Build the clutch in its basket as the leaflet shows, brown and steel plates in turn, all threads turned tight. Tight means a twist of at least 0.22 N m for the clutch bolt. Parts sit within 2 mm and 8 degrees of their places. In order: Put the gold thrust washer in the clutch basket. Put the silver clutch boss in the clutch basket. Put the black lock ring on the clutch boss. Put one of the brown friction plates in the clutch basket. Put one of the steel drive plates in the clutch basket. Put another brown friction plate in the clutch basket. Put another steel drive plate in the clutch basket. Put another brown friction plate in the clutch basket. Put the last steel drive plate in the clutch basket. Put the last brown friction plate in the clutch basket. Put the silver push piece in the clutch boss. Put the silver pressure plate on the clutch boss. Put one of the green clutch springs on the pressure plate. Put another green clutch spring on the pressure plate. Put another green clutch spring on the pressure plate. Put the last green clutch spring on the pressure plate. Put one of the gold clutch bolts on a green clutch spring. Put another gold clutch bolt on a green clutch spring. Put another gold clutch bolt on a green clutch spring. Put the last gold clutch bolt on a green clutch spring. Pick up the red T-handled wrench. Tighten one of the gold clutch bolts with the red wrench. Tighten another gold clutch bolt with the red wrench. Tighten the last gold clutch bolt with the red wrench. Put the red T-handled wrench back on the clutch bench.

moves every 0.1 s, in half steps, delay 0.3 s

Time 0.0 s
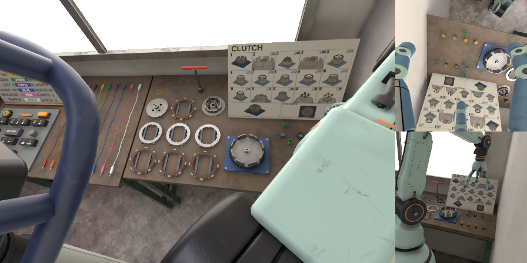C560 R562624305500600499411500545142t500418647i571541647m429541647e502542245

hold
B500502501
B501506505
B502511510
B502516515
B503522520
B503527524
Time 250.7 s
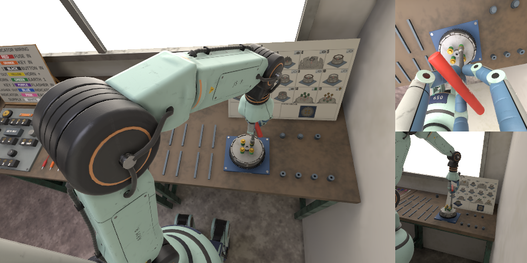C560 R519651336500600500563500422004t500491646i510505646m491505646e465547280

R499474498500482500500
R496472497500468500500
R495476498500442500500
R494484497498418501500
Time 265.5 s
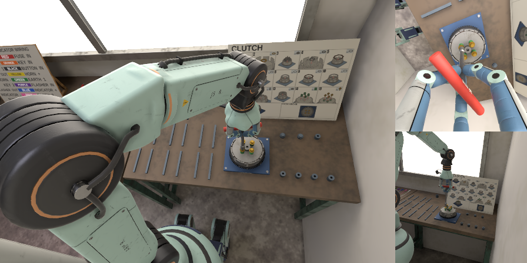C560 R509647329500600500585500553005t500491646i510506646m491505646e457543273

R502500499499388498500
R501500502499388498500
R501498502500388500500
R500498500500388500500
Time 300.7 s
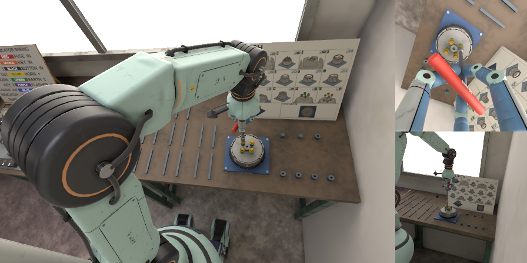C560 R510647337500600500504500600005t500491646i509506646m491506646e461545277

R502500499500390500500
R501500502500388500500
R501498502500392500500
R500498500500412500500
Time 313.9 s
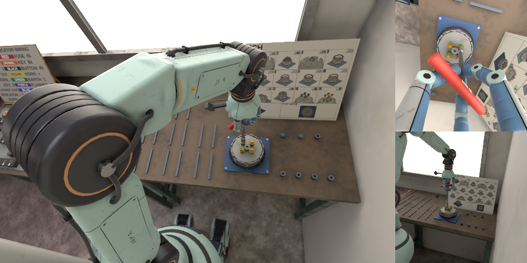C560 R510648337500600500534500594005t500491646i509506646m491506646e461545277

R500500500500388500500
R500498500500390500500
R503498501500390500500
R500500500499388498500
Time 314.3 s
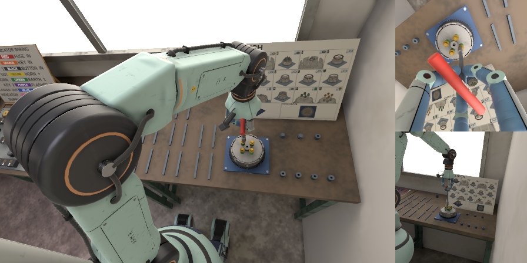C560 R511648337500600500452500588005t500491646i509506646m491506646e461545277

R500500500499392498500
R500498500500412500500
R500498500500438500500
R500500500500466500500
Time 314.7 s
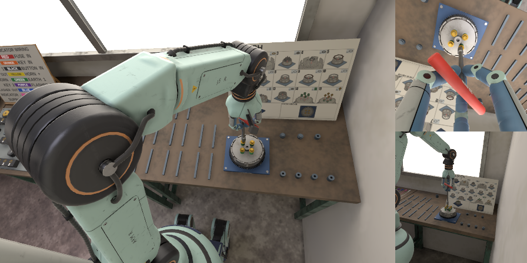C560 R511648337500600499403500524005t500491646i509506646m491506646e461545278

R500500500500488500500
hold
hold
R499500498
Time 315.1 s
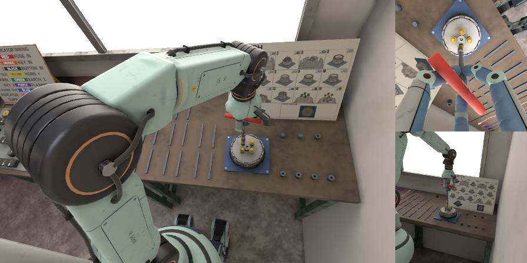C560 R511648337500600499401500485005t500491646i509506646m491506646e461545278

R498502496
R498508496
R499512498500502500500
R500510500500514500500
R498506501500532500500
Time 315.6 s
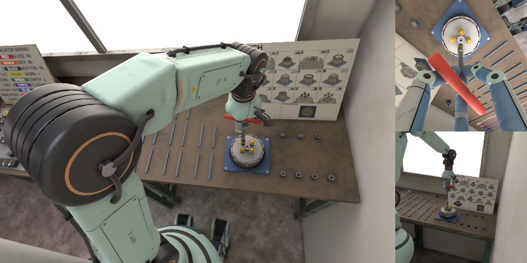C560 R511648337500600499401500485005t500491646i509506646m491506646e461545278

R498502501500564500500
R498500501500594500500
R501500502500608500500
R501500502500612500500t500509495m513492493
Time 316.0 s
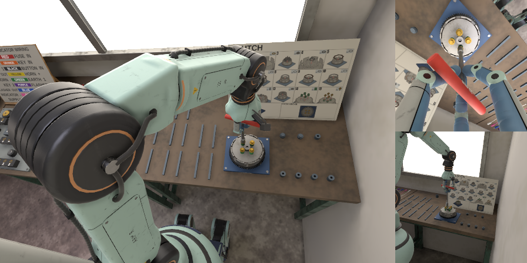C560 R510650337500600499400500503005t500491646i509506646m491506646e461546278

R501500502501612502500
R500500500501612502500
R500500500500612500500
R500500500500612500500
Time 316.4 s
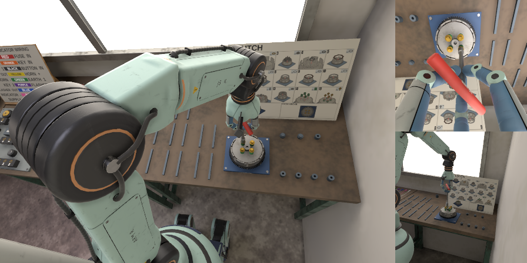C560 R510651337500600499433501574005t500491646i509506646m491506646e461546278

R500500500500612500500
R500500500500612500500
R498500501500612500500
R498500501500612500500
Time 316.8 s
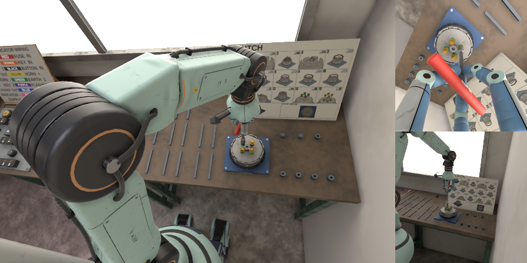C560 R510651337500600500510500599005t500491646i509506646m491506646e461546278

R500500500500610500500
R501500502500612500500
R501500502500612500500
R500500500501612502500
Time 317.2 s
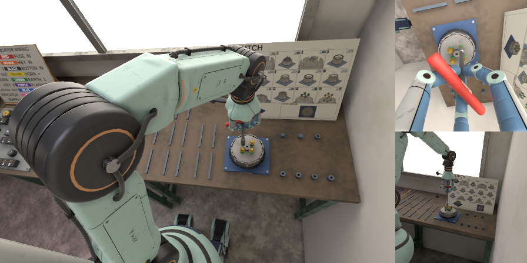C560 R510651337500600500581500559005t500491646i509506646m491506646e461546278

R500500500501612502500
R500500500500612500500
R500500500500612500500
R500500500500612500500
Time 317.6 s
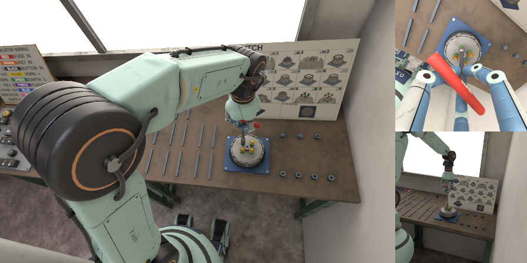C560 R510651337500600500598500479005t500491646i509506646m491506646e462546279

R502500499500612500500
R501500502500612500500
R500500500500612500500
R500500500500608500500
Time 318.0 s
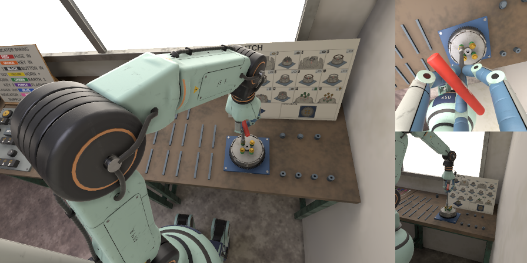C560 R511651337500600499550500413005t500491646i509506646m491506646e462546279

R502500499500590500500
R500498500500564500500
R500488500500534500500
R500478500500508500500
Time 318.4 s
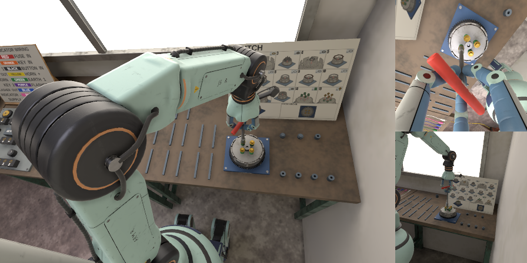C560 R511651337500600499472499404005t500491646i509506646m491506646e462546279

R500482500500486500500
R500494500500464500500
R500502500500432500500
R498500501500404500500
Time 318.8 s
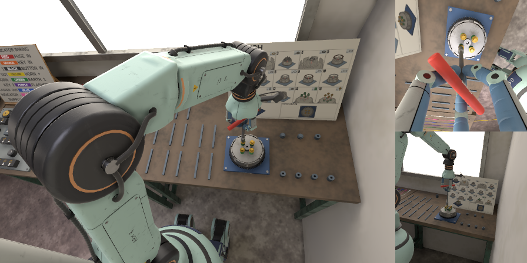C560 R511649337500600499452499412005t500491646i509506646m491506647e461546278

R498500501500390500500m514493491
R498500501500388500500
R500500500500390500500
R500498500500390500500
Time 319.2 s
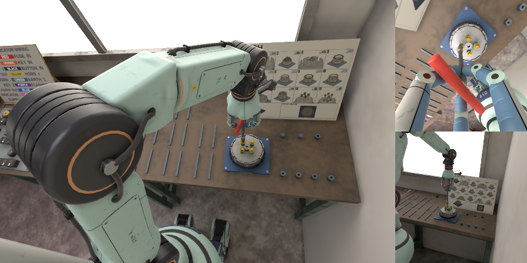C560 R511648337500600499509499400005t500491646i509506646m490506647e461546278

R499498498500388500500
R499498498500390500500
R500500500500388500500
R500500500500388500500
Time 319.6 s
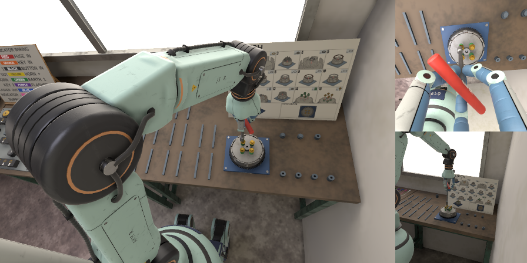C560 R511648337500600499573499431005t500491646i509506646m491506646e461545278

R499500498500390500500
R499498498500390500500
R500498500498388501500
R500498500498388501500
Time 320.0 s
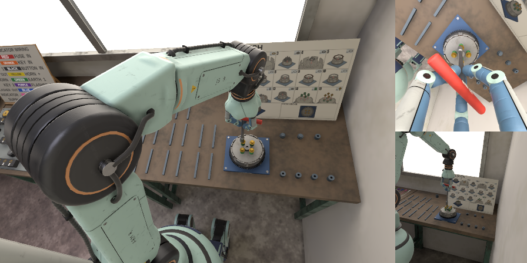C560 R510648337500600500600500508005t500491646i509506646m491506646e461545278

R500500500500388500500
R499500498500388500500
R501500497500388500500
R502498499500388500500
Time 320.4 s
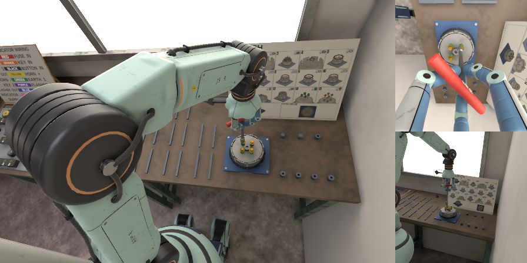C560 R510648337500600499553501585005t500491646i509506646m491506646e461545278

R500498500500388500500
R500500500500390500500
R500500500500390500500
R503498501500388500500
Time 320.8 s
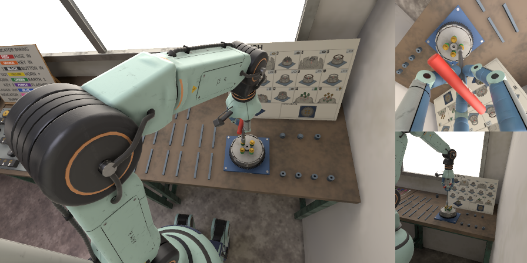C560 R511648337499600499472500596005t500491646i509506646m491506646e461545278

R503498501499388498500
R500500500502392499500
R498500501500412500500
R500498500500436500500
